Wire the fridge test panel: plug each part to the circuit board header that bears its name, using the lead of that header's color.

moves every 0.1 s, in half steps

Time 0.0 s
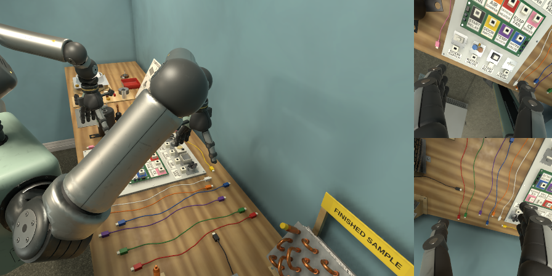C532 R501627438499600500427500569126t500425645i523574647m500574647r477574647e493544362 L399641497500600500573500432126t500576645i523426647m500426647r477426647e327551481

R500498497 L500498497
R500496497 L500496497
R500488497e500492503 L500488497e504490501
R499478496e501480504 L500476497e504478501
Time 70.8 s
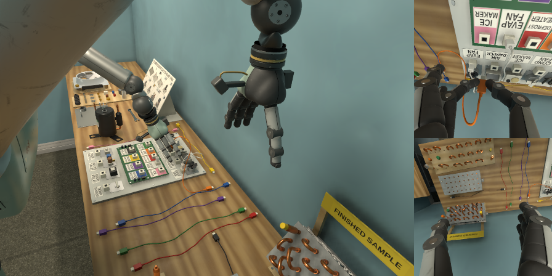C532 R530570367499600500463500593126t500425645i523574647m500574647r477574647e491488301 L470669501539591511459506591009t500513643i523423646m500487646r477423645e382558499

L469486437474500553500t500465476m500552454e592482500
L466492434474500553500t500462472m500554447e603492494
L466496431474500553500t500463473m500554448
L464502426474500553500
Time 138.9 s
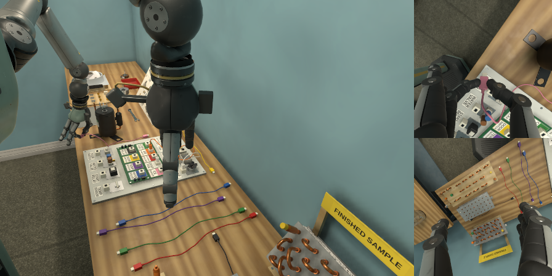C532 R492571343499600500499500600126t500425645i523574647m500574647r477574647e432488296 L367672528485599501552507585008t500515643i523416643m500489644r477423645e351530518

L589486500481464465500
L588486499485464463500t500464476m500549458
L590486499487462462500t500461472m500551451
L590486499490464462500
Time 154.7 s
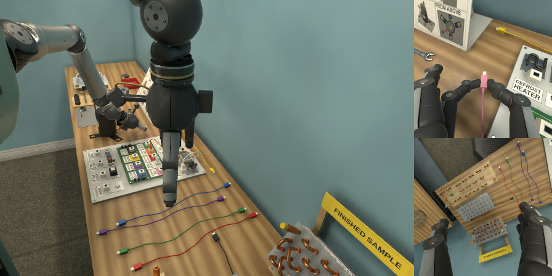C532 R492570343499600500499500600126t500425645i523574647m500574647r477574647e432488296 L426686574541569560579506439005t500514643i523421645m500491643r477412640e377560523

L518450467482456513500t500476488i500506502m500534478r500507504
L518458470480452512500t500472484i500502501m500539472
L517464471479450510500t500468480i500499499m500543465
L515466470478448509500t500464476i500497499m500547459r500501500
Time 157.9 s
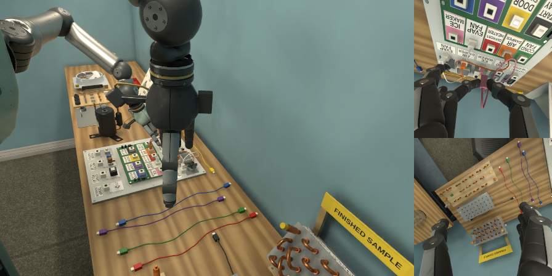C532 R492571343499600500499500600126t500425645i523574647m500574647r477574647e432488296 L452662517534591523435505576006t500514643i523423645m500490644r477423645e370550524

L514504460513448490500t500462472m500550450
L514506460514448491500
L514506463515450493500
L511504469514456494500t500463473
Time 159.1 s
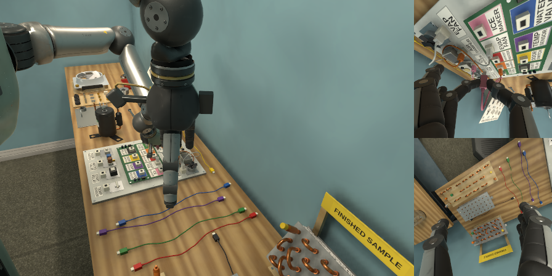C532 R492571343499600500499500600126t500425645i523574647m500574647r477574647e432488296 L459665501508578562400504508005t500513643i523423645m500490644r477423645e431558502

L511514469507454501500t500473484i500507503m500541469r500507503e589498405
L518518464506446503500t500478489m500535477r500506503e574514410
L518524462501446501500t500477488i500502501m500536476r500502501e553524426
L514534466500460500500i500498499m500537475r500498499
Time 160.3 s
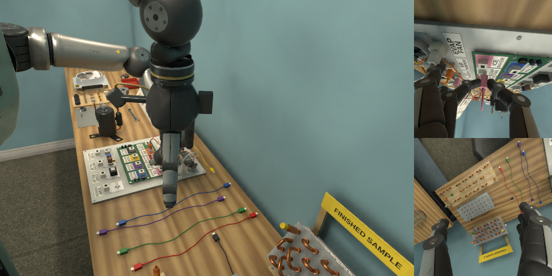C532 R492571343499600500499500600126t500425645i523574647m500574647r477574647e432488296 L464680489475576560409503460006t500515644i523423646m500490644r477423646e449568476

hold
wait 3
L497496500
hold
L497498500
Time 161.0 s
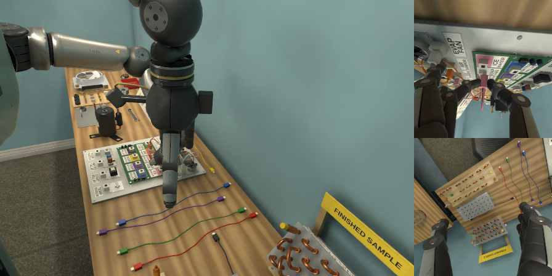C532 R492571343499600500499500600126t500425645i523574647m500574647r477574647e432488296 L464680490475576560409503460006t500515644i523423646m500490644r477423646e449568476

hold
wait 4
L500506500494498497500
L503512503487498493500
L499514510484498493500
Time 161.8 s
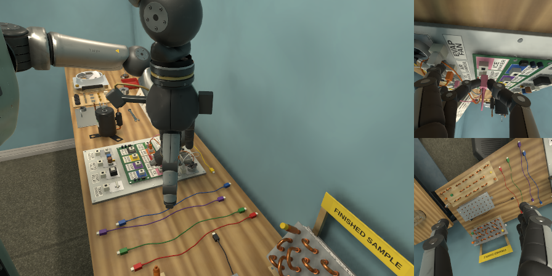C532 R492571343499600500499500600126t500425645i523574647m500574647r477574647e432488296 L465681490477579557409503459006t500515644i523423646m500490644r477423646e448568479

L496510516487498496500
L493504518t500478489i500499499m500533478r500499499
L492500517t500473485m500538472
L493500510499500499500t500470482m500542466
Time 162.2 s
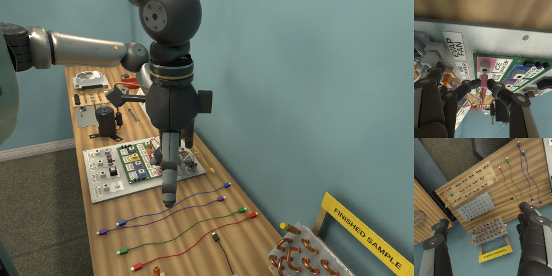C532 R492570343499600500499500600126t500425645i523574647m500574647r477574647e432488296 L463683494477582552409502458006t500514643i523424646m500491644r477423645e444567484

Lt500474485m500538472
L497500500t500479489i500501501m500532479r500502501
L496502499t500483492m500527484
Lt500478489i500500501m500533478r500501501
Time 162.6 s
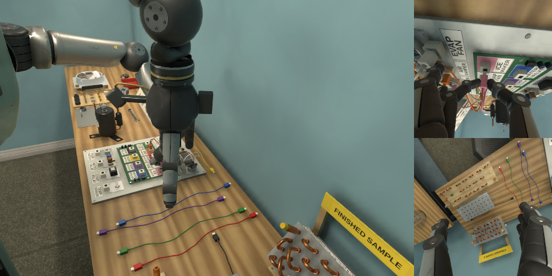C532 R492571343499600500499500600126t500425645i523574647m500574647r477574647e432488296 L463684494478583551409502458006t500514643i523424646m500490644r477424646e444567485

L499498499t500482492m500528484
Li500500499r500499500
Li500499499
hold
hold
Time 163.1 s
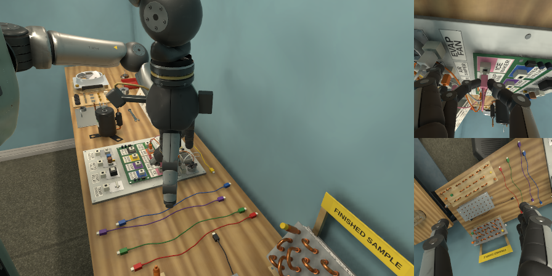C532 R492571343499600500499500600126t500425645i523574647m500574647r477574647e432488296 L463684494478583551409502458006t500515644i523423645m500491644r477423646e444567485

L497500497
L496502496
L496504496
L497504497
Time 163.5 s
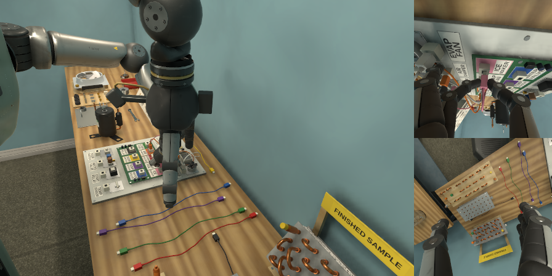C532 R492571343499600500499500600126t500425645i523574647m500574647r477574647e432488296 L463685494478583551409502458006t500515644i523422645m500491644r477423646e444568485

L500506497503500500500
L497510497506500500500t500477488m500533478r500499499
L496512496510500501500t500473485m500538472
L496514496511500500500t500469482m500542466e518522462
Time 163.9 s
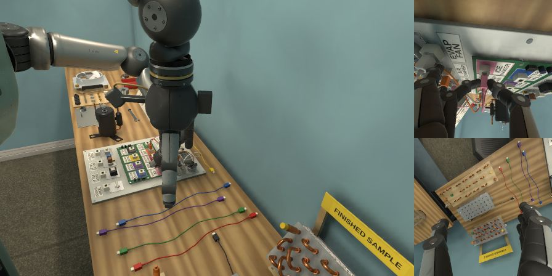C532 R492570343499600500499500600126t500425645i523574647m500574647r477574647e432488296 L463686493478580556409504458006t500514643i523423645m500491644r477423645e445570482

L496512496508500500500t500466478m500546460
L496510499t500463474m500548454
Lt500462473m500550451
hold
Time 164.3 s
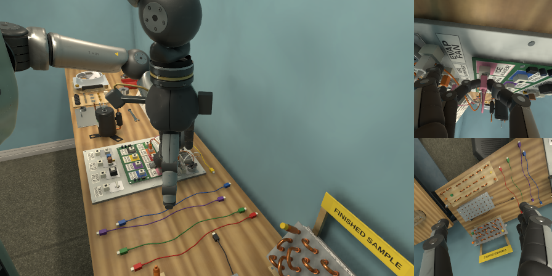C532 R492571343499600500499500600126t500425645i523574647m500574647r477574647e432488296 L463686493478578558409506458005t500514643i523423645m500491643r477422645e447571478

hold
L497512500494500500500
L497518503492500503500e492514509
L497522503e489524506
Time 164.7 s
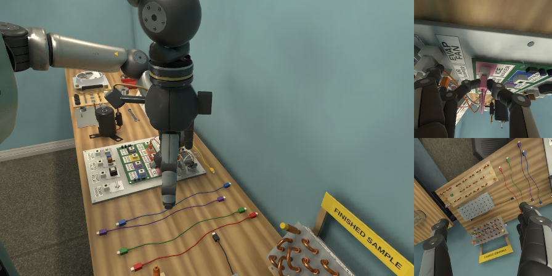C532 R492571342499600500499500600126t500425645i523574647m500574647r477574647e432488296 L463687493477579556410504457005t500513643i523423645m500491643r477422645e446571480

L496524501t500462472m500550453
L497522500
hold
L499520501496502504500
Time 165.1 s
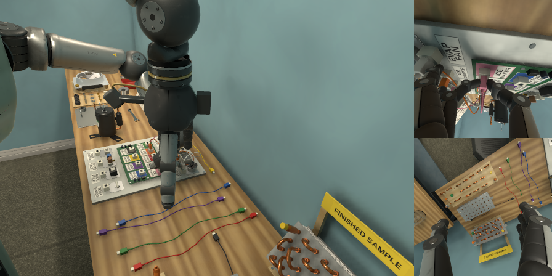C532 R492570342499600500499500600126t500425645i523574647m500574647r477574647e432488296 L463688493478579557410505457005t500513642i523422645m500490643r477422645e445573480

hold
hold
L499506501
L499496501494502506500
L499496501496502507500
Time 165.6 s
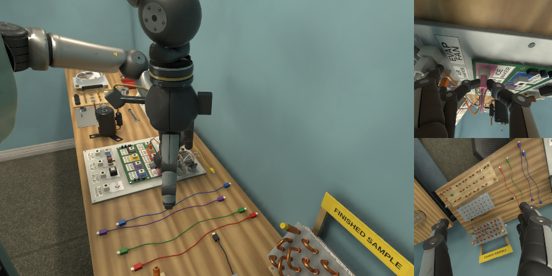C532 R492571343499600500499500600126t500425645i523574647m500574647r477574647e432488296 L463687493478580555410504457005t500513642i523422645m500490644r477422645e445572481

L497496500
L499496499
hold
hold
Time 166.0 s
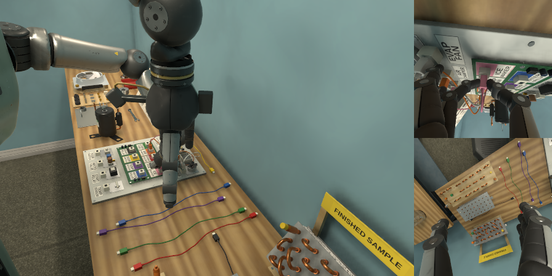C532 R492570343499600500499500600126t500425645i523574647m500574647r477574647e432488296 L463687493477580555410503457005t500513642i523422645m500490644r477422645e445572482

hold
Lt500477487i500505502m500539471r500493497
Lt500512500i500508503m500505494r500482489
Lt500522499i500511504m500489498r500477485
Lt500525497i500512504m500488497r500481486
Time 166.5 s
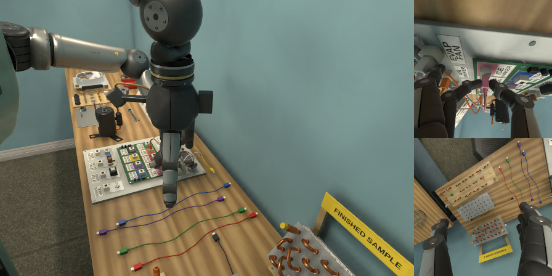C532 R492570343499600500499500600126t500425645i523574647m500574647r477574647e432488296 L464687494477580555409503458013t500522643i523426647m500491641r477407636e445572482

Lt500516498i500510503m500487498
Lt500499501i500499500m500486502
Lt500491503i500493498m500493505
Li500492498m500498505
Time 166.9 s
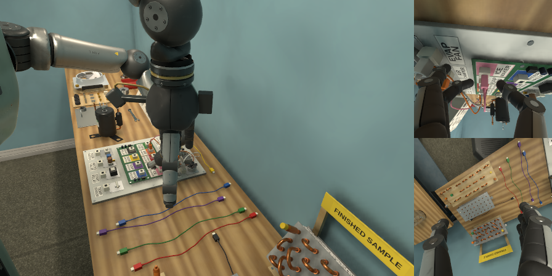C532 R492571343499600500499500600126t500425645i523574647m500574647r477574647e432488296 L463687493476580555409502458040t500532643i523432649m500474643r477397628e445572481

Lt500494502i500495498m500501504
Li500496498
Li500494497m500501501
Li500492496
L499494499i500490495
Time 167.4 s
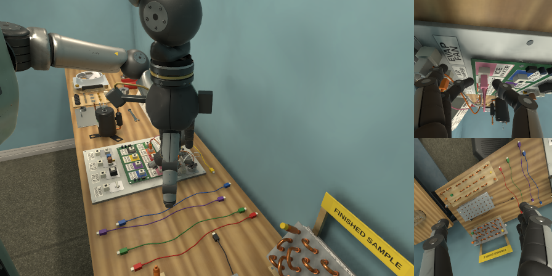C532 R492570343499600500499500600126t500425645i523574647m500574647r477574647e432488296 L463687493476580555409501458033t500526644i523428647m500475646r477396628e445572481

L501480496i500488495
L503462494i500487495
L503452491i500497499
L503452491i500501501
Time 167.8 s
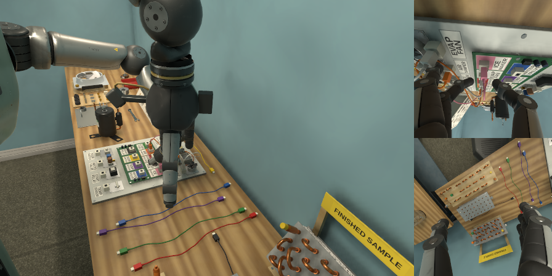C532 R492571343499600500499500600126t500425645i523574647m500574647r477574647e432488296 L464681492476580555409501458033t500526644i523422645m500475646r477396628e445568483

L501468496i500505502
Li500505502
hold
Li500501500
L497498497
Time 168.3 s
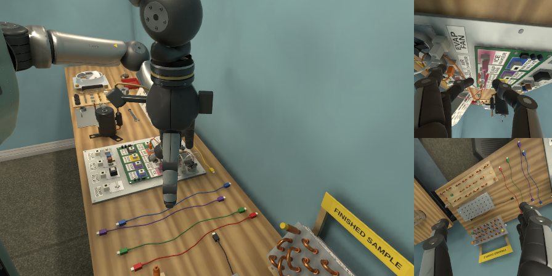C532 R492571343499600500499500600126t500425645i523574647m500574647r477574647e432488296 L464677492476580555409501458033t500526644i523426647m500475646r477396628e445566484

hold
hold
L497498497
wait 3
L500478480t500498500i500471482m500503500r500501501
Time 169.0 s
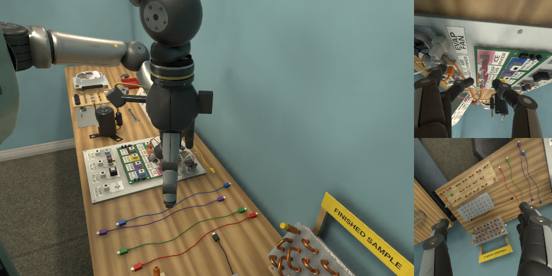C532 R492571343499600500499500600126t500425645i523574647m500574647r477574647e432488296 L464677491476580555409501458033t500526644i523425646m500475646r477396628e445566484

L501456462499502499500t500496499i500472483m500507498e515466487
L495448442490512493500t500481494i500481489m500528489r500503503e506446506
L483452431477524489500t500499501i500491493m500501501r500500501e486440531
L473460427467534488500t500495499i500498498m500507499r500501501e465450553
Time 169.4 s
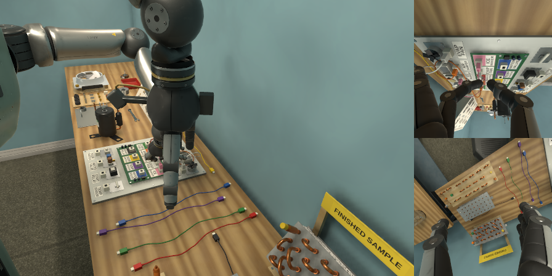C532 R492571343499600500499500600126t500425645i523574647m500574647r477574647e431489296 L463667478487587547405503469011t500518643i523399631m500489643r477398629e444556487

L471472430462538488500t500506503i500498498m500488505r500499500e451466562
L468482433457540489500i500496497e440476570
L468490435457540492500i500496496m500492502e430496572
L471494435455542495500e418510571
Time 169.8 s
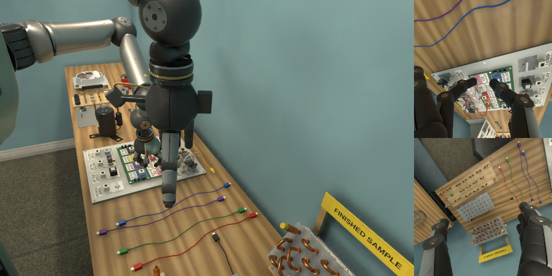C532 R492570343499600500499500600126t500425645i523574647m500574647r477574647e432488296 L457664465502597524400504494022t500521645i523398630m500481646r477398630e432551501

L471500438455542498500i500499499r500499499e413526564
L472502442456540502500e423528551
L471506444458540506500e443518536
L472510445458542509500
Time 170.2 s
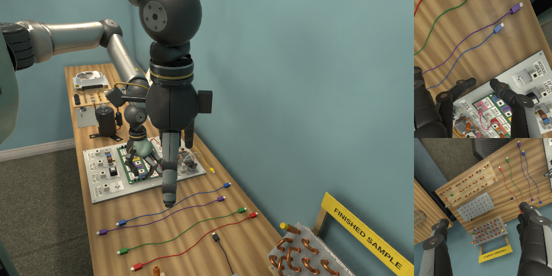C532 R492571343499600500499500600126t500425645i523574647m500574647r477574647e432488296 L451665450502599487404505527024t500522645i523397629m500480646r477399630e416555512

L472514445458542512500
L474516447459542516500
L474520447459542519500
L475526448461542523500
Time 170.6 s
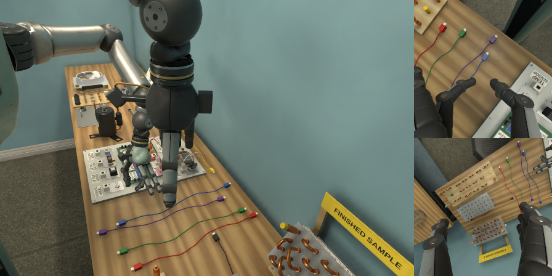C532 R492571343499600500499500600126t500425645i523574647m500574647r477574647e432488296 L445669438481590461416506554024t500522645i523397629m500480646r477399630e417559512

L475530448464542526500
L478534451468540527500e581534434
L480538455471538527500
L482542463476534524500
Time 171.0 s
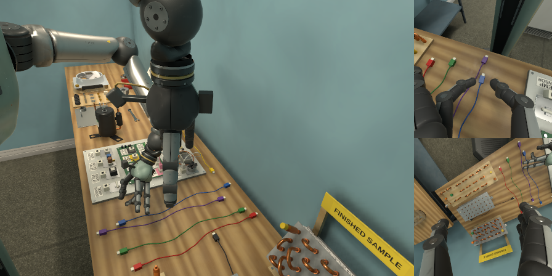C532 R492571343499600500499500600126t500425645i523574647m500574647r477574647e432488296 L440677428451573451434506575024t500522645i523397629m500480646r477399630e432566499

L483542472482528521500
L488536480489516514500
L493526490497506506500
L496518496
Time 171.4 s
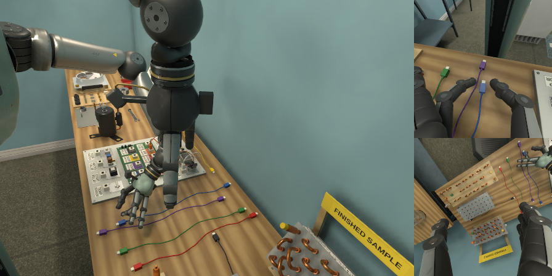C532 R492571343499600500499500600126t500425645i523574647m500574647r477574647e432488296 L438684425440564453442506581024t500522645i523397629m500480646r477399630e441575486

L497510500500500500500
L497504500
hold
L499500499
